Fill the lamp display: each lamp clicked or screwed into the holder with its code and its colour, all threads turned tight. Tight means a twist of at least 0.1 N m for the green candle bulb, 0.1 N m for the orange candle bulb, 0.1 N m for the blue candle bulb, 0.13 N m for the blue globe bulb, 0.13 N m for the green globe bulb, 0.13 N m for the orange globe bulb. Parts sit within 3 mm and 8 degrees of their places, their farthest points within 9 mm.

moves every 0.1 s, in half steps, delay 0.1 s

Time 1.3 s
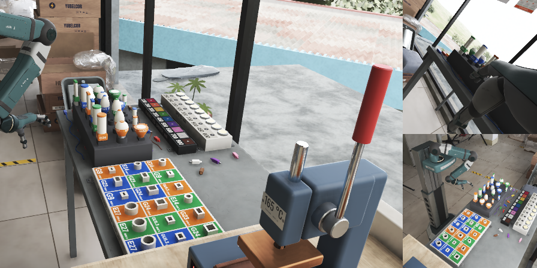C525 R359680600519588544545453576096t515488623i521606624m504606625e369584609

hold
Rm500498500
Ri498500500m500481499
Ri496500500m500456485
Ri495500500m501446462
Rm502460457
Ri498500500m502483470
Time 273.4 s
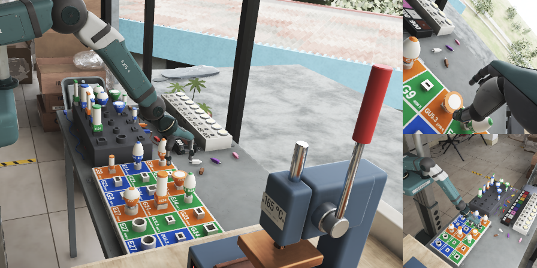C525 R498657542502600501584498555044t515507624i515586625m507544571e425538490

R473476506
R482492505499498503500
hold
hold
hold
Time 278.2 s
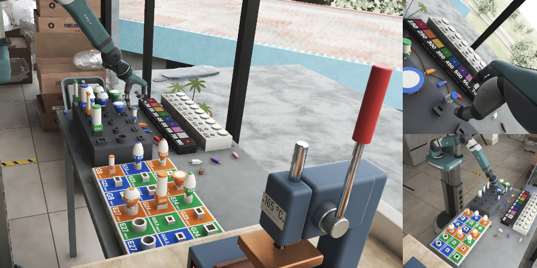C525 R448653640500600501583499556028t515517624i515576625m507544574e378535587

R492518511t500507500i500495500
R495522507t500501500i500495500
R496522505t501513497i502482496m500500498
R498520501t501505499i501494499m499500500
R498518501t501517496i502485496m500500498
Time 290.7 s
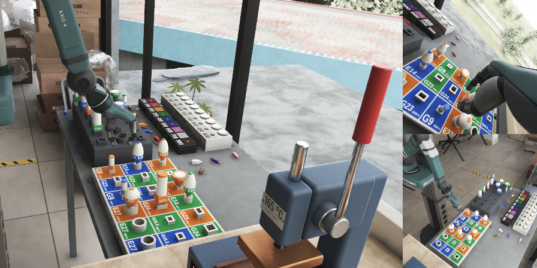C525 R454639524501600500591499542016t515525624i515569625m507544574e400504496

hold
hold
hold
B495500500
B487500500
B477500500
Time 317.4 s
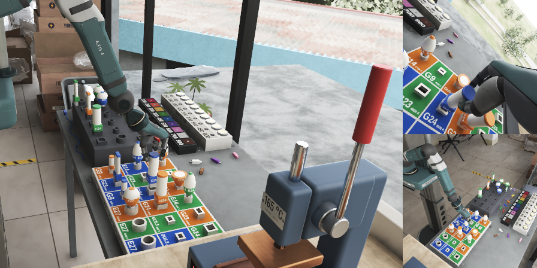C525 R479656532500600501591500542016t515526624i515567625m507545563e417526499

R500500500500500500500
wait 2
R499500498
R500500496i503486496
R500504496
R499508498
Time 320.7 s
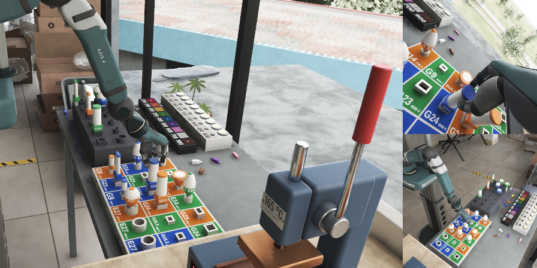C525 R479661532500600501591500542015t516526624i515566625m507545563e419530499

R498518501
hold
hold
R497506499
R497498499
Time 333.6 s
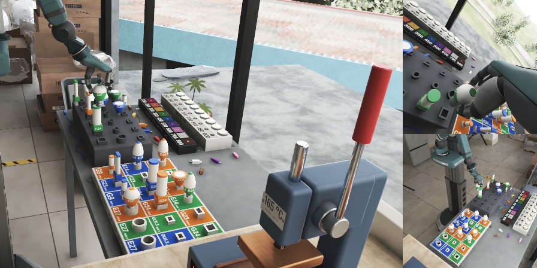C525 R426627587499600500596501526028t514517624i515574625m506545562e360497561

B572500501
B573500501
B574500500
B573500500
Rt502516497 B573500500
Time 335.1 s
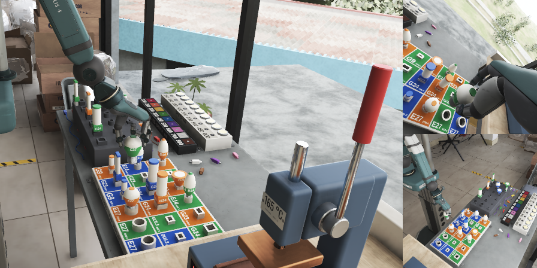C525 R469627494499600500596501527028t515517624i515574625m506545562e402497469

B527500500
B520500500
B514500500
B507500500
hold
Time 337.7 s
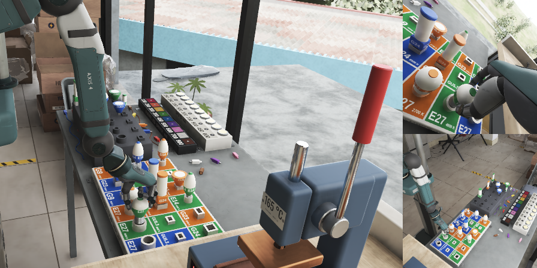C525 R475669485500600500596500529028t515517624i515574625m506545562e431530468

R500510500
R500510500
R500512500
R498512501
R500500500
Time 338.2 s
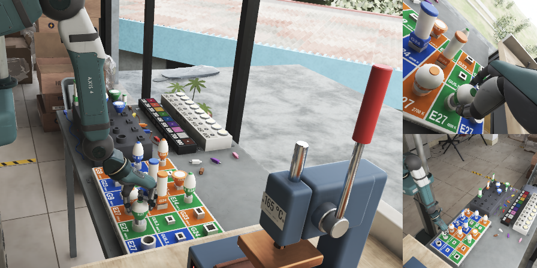C525 R475670485500600500596500528028t514517624i515574625m506545562e432532469

hold
R500502500500500500500
hold
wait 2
Rt501515498
Rt500502500i500498500m500500502
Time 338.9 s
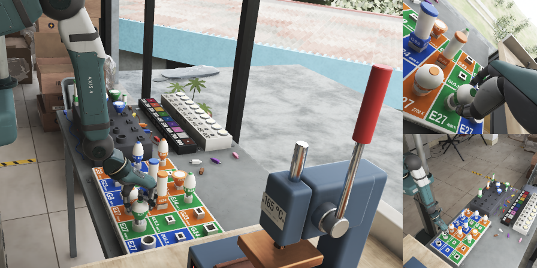C525 R475670485500600500596500529029t514516624i515574625m506545563e432531468

Rt500495500i500505500
R498500501t496496500i504504500m500500503
Rt489499500i512501500
Rt483504500i517496500m500499502
R500500500t483508500i516493500m500499502
Rt491509500i508492500m500500502
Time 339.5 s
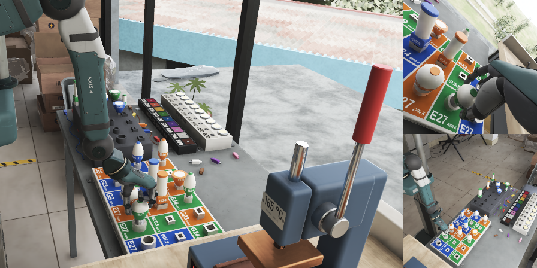C525 R475670485500600500596500529028t497516625i532574625m506544566e432531469

Rt501513500i499488499
Rt509516500i493485497
Rt510516499i492485496m500500501
Rt513511500i493488497
Rt513510499i492489496
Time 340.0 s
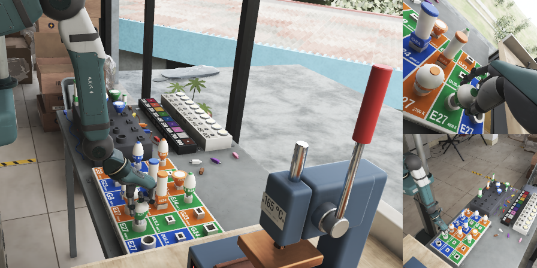C525 R475670485500600500596500529017t497524624i533566625m506544568e432531469

Rt514510499i491489496
Rt515512498i491489496
Rt515513497i491489496
Rt515514497i491488496
Rt514515497i492486497
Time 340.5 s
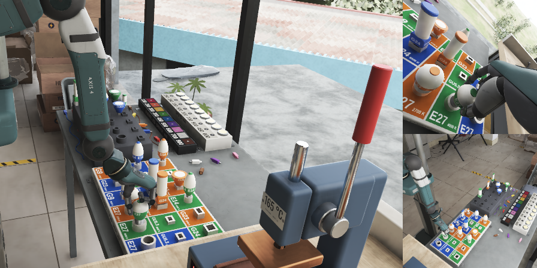C525 R475671485500600500596500529026t508518624i521572625m506544568e432531469

Rt512516497
Ri498485497m500500501
Rt503498500i499503500
Rt501495500i499505500
Rt499495500i501505500
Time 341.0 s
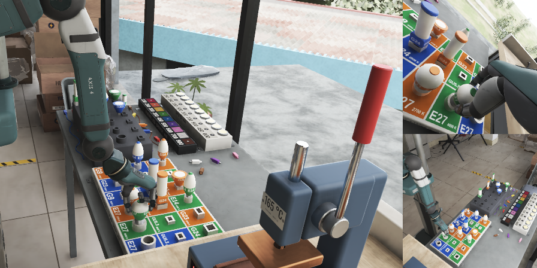C525 R475670485500600500596500529030t516515625i514575625m506544569e432531469

Rt491498500i508502500
Rt483502500i516498500
Rt480507499i519493499
Rt486509499i513492499
Rt497511500i504490499
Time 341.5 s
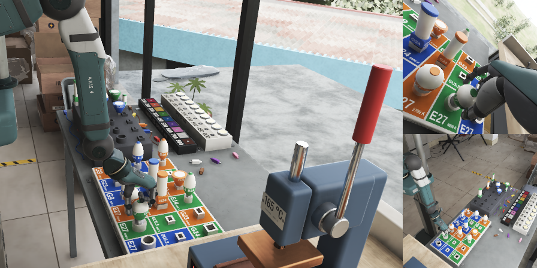C525 R475670485500600500596500529025t495518624i534572625m506544569e432531469

Rt506515500i495486498
Rt510517500i492484497
Rt513512500i493488497
Ri492489497
Rt514511499i491489496
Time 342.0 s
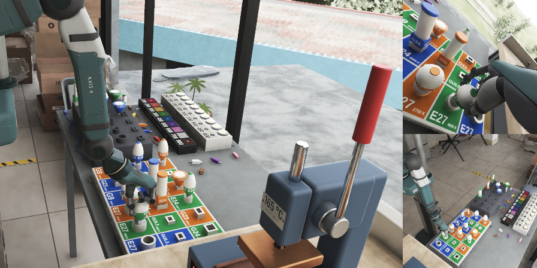C525 R475670485500600500596500529019t498522625i532567625m506544569e432531469

Rt514512498i490489496
Rt515513497i491488496
Rt514515497i491488496
Rt514516497i492487496
Rt512517497i493486497
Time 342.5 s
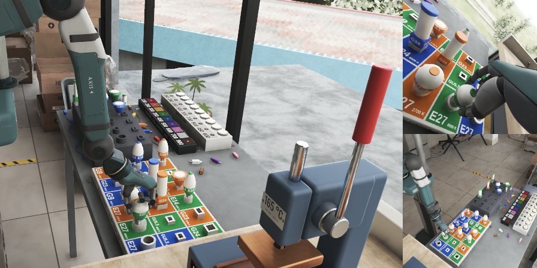C525 R475670485500600500596500529027t511517625i519572625m506544569e432531469

Rt510517496i497485497
Rt503499499i498501500
Rt501496499i499504500
Rt500496500i500505500
Rt495497500i505503500
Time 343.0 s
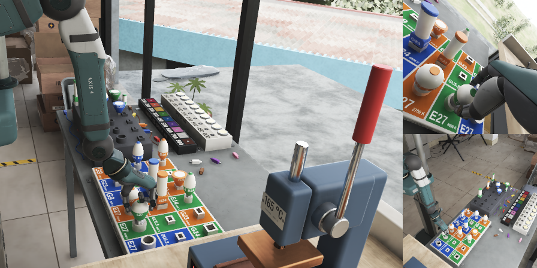C525 R475670485500600500596500529032t517514624i514577625m506544569e432531469

R499500498t486500500i513499500
Rt480505500i519495500
Rt482508500i517493500
Rt492510500i508491499
Rt503514500i498487498
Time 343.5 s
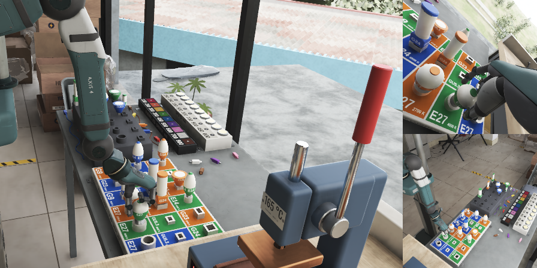C525 R475670485500600500596500529024t494519624i536571625m506544569e432531469

R500500500t510517500i492484497
Rt513512500i492487497
Ri492488497
Rt513511499
Rt513511498i491489496
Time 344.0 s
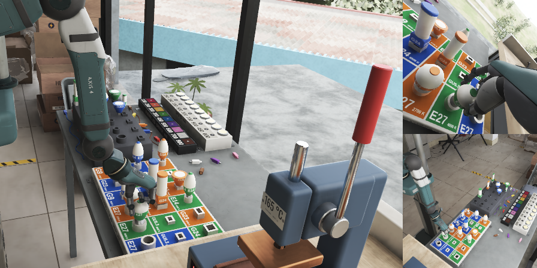C525 R475670485500600500596500529019t499522625i531567625m506544569e432531469

Rt514512498i490489496
Rt515513497i490489496
Rt515515497i492487496
Rt514516497i493486497
Rt512517497
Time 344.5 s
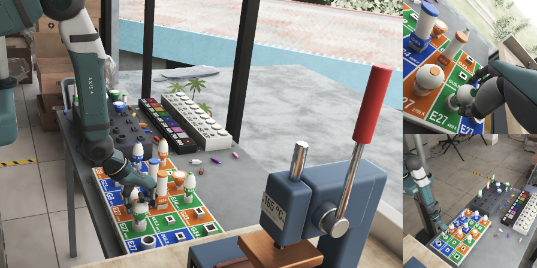C525 R475671485500600500596500529027t512517625i518573625m506544569e432531469

Rt505500499i496501500
Rt502497499i498503500
Rt502495500i499504500
R500500500t498497500i502503500
Rt489499500i509501500
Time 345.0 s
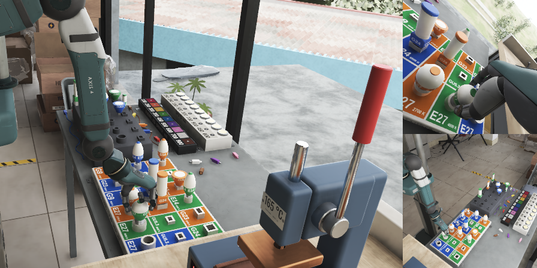C525 R475671485500600500596500529034t516513624i514577625m506544569e432531469

Rt481504500i517497500
Rt480507500i519493500
Rt488509500i512491500
Rt499512500i501489499
Rt508516500i494485497
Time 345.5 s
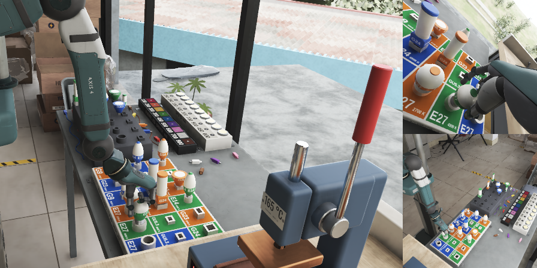C525 R475671485500600500596500529020t494521624i535568625m506544569e432531469

Rt511517499i492485496
Rt513511500i493488497
Rt513510500i492489497
Rt514511499i491489496
Rt515512498i491489496
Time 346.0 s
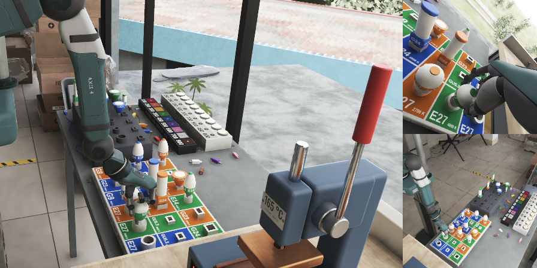C525 R475671485500600500596500529021t500521625i530568625m506544569e432532469

Rt515513498i491489496
Rt515514497i491488496
Rt514516496i492487496
Rt512517496i494485496
Ri498485497
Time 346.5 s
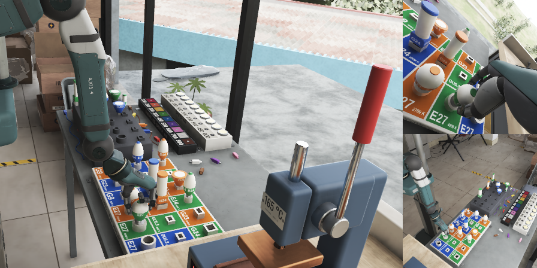C525 R475671485500600500596500529027t514517624i515573625m506544569e432532469

Rt503498500i499502501
Rt501495500i499505501
Rt500495500i500505500
Rt493497499i506503499
Rt484502500i514498500
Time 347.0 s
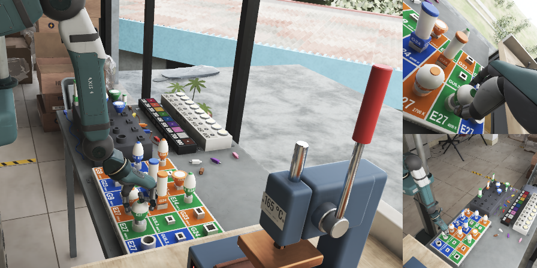C525 R475671485500600500596500529034t515512624i515578625m506544569e432531469

Rt480506500i519494500
Rt484509500i515492500
Rt494511500i506490499
Rt505514500i497487498
Rt510517499i492484496
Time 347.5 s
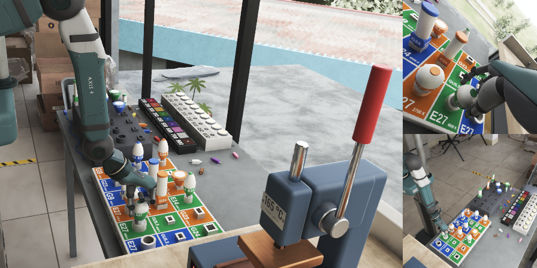C525 R475671485500600500596500529018t495523624i534567625m506544569e432531469

Rt513512500i492488497
R500500500t513511500
Rt514511499i492488496
Rt514512498i491489496
Rt515512498i491489496
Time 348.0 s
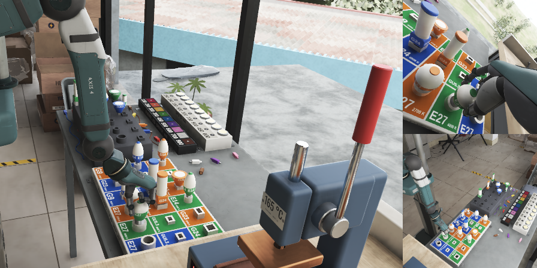C525 R475671485500600500596500529022t501520624i529569625m506544569e432532469

Rt515514497i491488496
Rt515515497i492487496
Rt514516497i493486497
Rt512517497
Rt505500499i497501500
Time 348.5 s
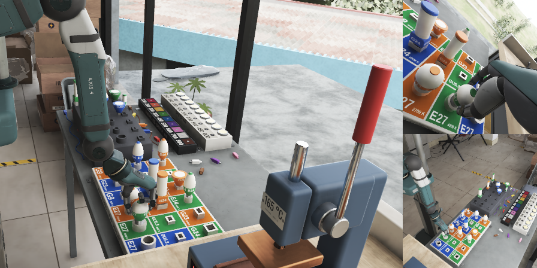C525 R475671485500600500596500529028t515516625i515574625m506544569e432532469

Rt502497499i498503500
Rt501496500i499504500
Rt496497500i503503500
Rt487500500i511500500
Rt481505500i518496500
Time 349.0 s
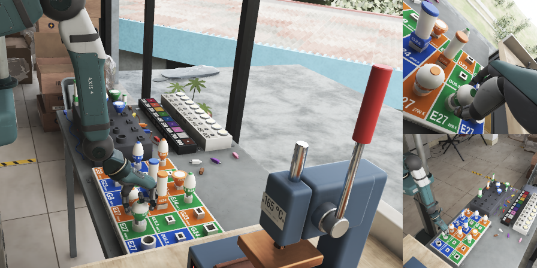C525 R475671485500600500596500529034t511512624i518578625m506544569e432532469

Rt481508500i518493500
Rt490510500i510491499
Rt501513500i500488499
Rt509516499i493485497
Rt511516499i492485497
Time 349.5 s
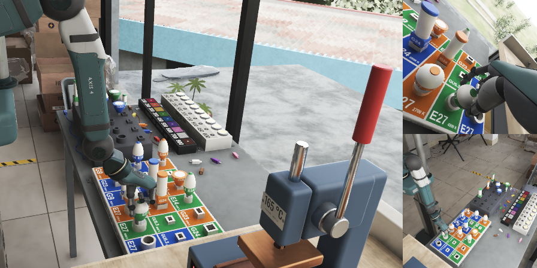C525 R475671485500600500596500529017t496524624i534566625m506544569e432532469

Rt513511500i493488497
R500500500t514510500i492489497
Rt515510499i491489496
Rt515512498i491489496
Rt515513498i491489496
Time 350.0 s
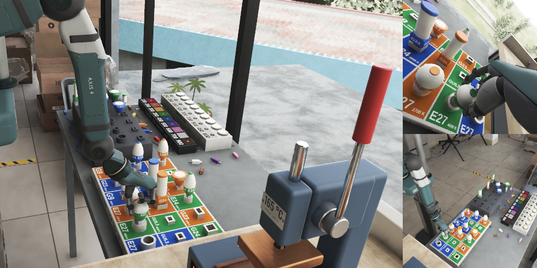C525 R476671485500600500596500529022t502520624i528569625m506544569e432532469

Rt515514497i491488496
Rt515516496i492487496
Ri494486496
Rt510517497i498485497
Rt503498500i498503501
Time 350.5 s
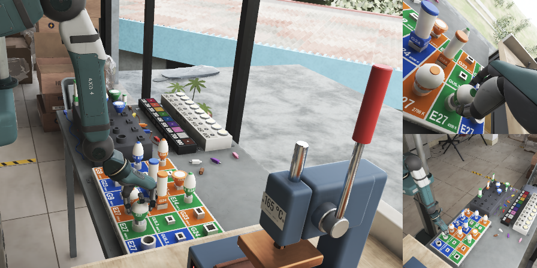C525 R475671485500600500596500529027t516517624i514573625m506544569e432532469

Rt501495500i499506501
Rt499495500i501505500
Rt491498500i508502500
Rt483502500i516497500
Rt480507500i519493500
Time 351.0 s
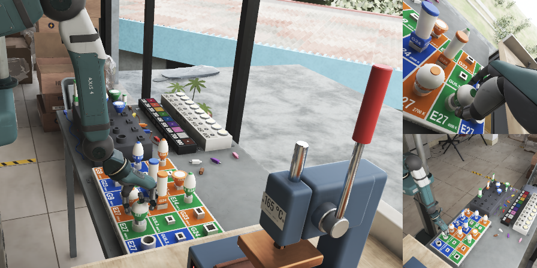C525 R475671485500600500596500529033t507513625i522577626m506544569e432532469

Rt486509499i514492499
Rt497512500i504490499
Rt506515500i495486498
Rt510517499i491484496
R500500500t512512500i492488497
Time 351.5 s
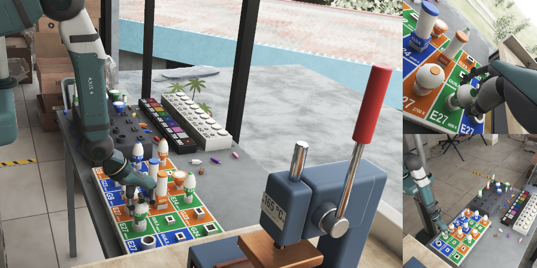C525 R475671485500600500596500529017t496523624i534566625m506544569e432532469

Rt513511500
Rt514511499i492489496
Rt514512498i491489496
Rt515513498i490489496
Rt515514497i491488496
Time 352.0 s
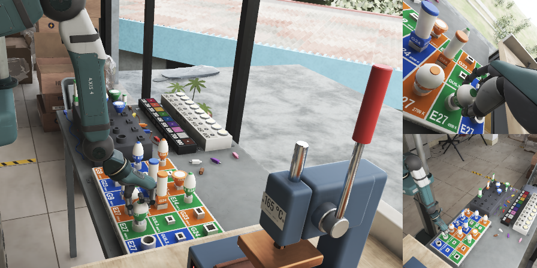C525 R475671485500600500596500529024t504518625i526571625m506544569e432532469

Rt514516497i492486496
Rt512517496i493485496
Rt510517497i496485497
Rt503499499i497502500
Rt501496499i499505500
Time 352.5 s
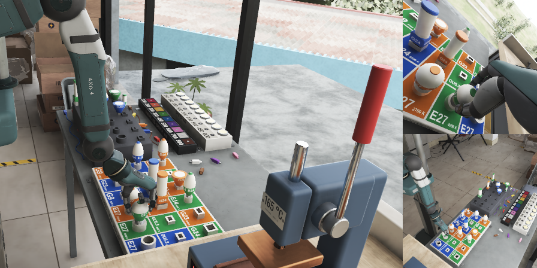C525 R475671485500600500596500529028t517516625i514574625m506544569e432532469

Rt500495500
Rt494497500i505503500
Rt486501500i513499500
Rt480506500i519495500
Rt482508500i517492500
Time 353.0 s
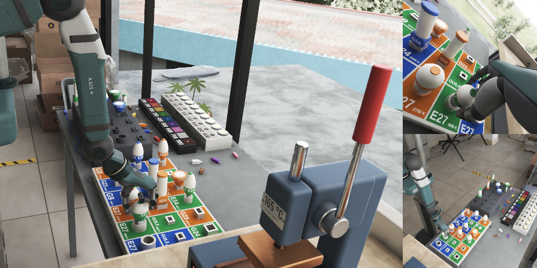C525 R475671485500600500596500529032t503514624i527576625m506544569e432532469

Rt492510500i508491499
Rt503514500i498487498
Rt510517500i492484497
Rt513512500i492487497
hold
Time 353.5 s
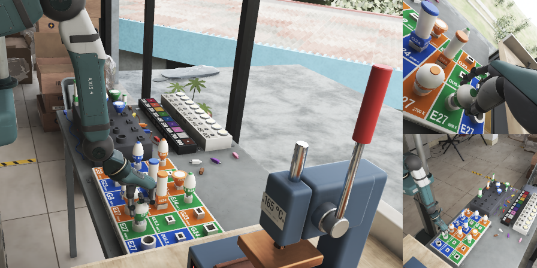C525 R475671485500600500596500529017t496524625i533566625m506544569e432532469

Rt513510499i492489496
Rt514511498i491489496
Rt515512498i491489496
Rt515513497i491488496
Rt515515497i492487496
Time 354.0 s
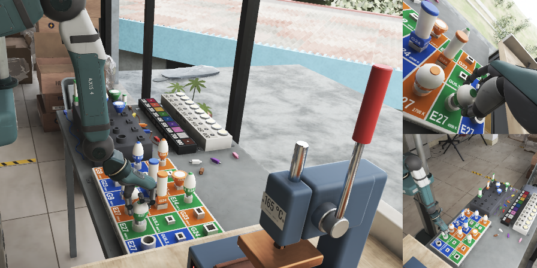C525 R476671485500600500596500529025t505518624i524571625m506544569e432532469

Rt514516497i492486497
Rt512517497
Rt505500499i496501500
Rt503497499i499503500
Rt501496500i499505500
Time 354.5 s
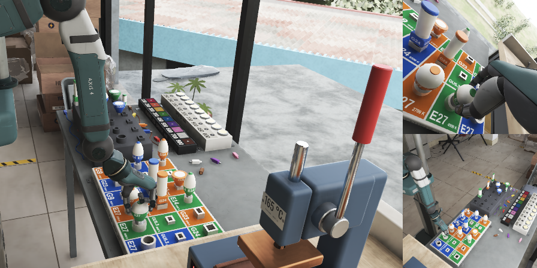C525 R475671485500600500596500529030t516515624i514575625m506544569e432532469

R500500500t498497500i502503500
Rt489499500i509501500
Rt482504500i517496500
R499500498t480507500i519493500
Rt488509500i512492500
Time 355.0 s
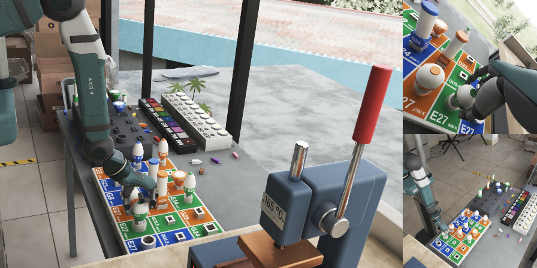C525 R475671485500600500596500529029t499515625i531574625m506544569e432532469

Rt499512500i502489499
Rt508516500i494485497
Rt511516499i492484496
Rt512511500i492488497
Rt513510500
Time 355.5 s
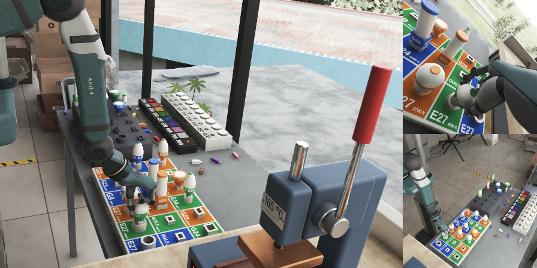C525 R475671485500600500596500529017t497524624i533567625m506544569e432532469

Rt514510499i491489496
Rt515512498i491489496
Rt515513498i490488496
Rt515514497i491487496
Rt514515496i492486496
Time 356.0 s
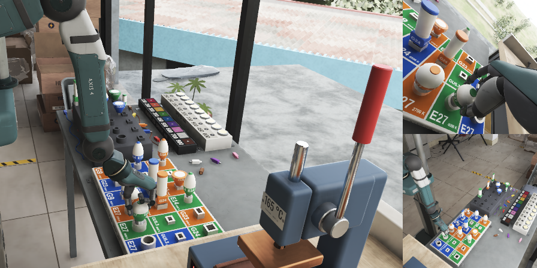C525 R475671485500600500596500529025t508518625i522572625m506544569e432532469

Rt512516496i494485496
Rt509517496i497485497
Rt502498499i498503500
Rt501495500i499505500
R498498501t499495500i500505500
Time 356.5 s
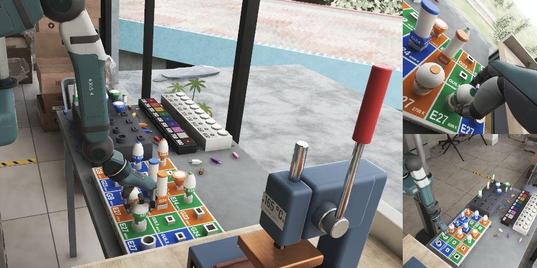C525 R475671485500600500596500529030t516515624i514576625m506544569e432532469

Rt493497500i506502500
Rt484502500i514498500
Rt480506500i519494500
R500500500t484509500i515492500
Rt494511500i506491499
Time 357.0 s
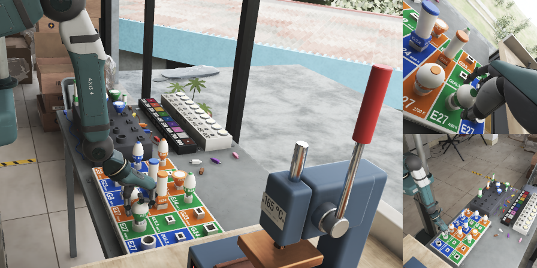C525 R475671485500600500596500529027t496517624i533572625m506544569e432532469

Rt505515500i497487498
Rt510517499i492484496
Rt513511500i493487497
Ri492488497
Rt514510500i492488497
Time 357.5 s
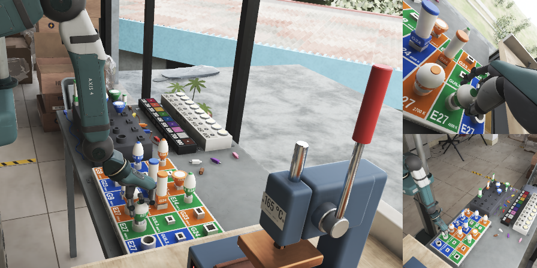C525 R475671485500600500596500529019t498522624i532567625m506544569e432532469

Rt514511498i491489496
Rt515512498i490488496
Rt516513497i491488496
Rt515515497i492487496
Rt513517497i493486497
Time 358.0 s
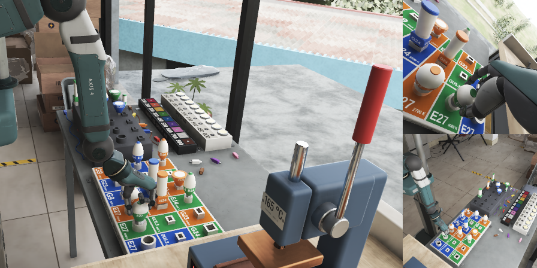C525 R475671485500600500596500529027t509517624i521572625m506544569e432532469

Rt512517497
Rt505500499i497501500
Rt502497499i499503500
Rt500496500i499504500
Rt496497500i503503500
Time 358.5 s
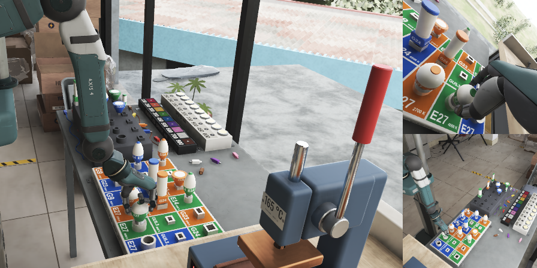C525 R475671485500600500596500529032t516514624i514577625m506544569e432532469

Rt488500500i511500500
Rt481505500i518495500
Rt481508500i518492500
R500500500t490509500i510491499
Rt501513500i500488498
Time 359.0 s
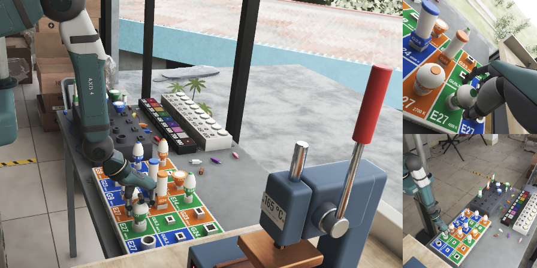C525 R475671485500600500596500529024t494519624i535571625m506544569e432532469

Rt509516500i493485497
Rt510516499i492486497
Rt513511500i493489497
Ri492489497
Rt514510499i491489496
